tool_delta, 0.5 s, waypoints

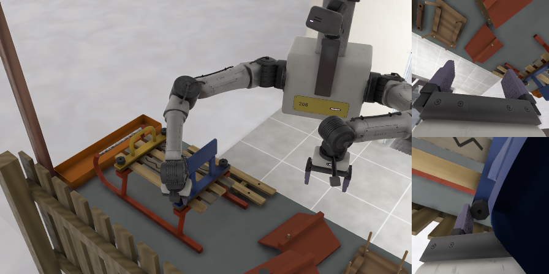R -113 1093 1052, 5 96 27, 98 0 -20, 32. L 329 863 889, 0 100 0, -95 0 32, 94. Base. Camera 1298, -1 62 79, 100 2 0

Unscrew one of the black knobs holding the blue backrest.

R501503500522500425491 L500500499 B500500500
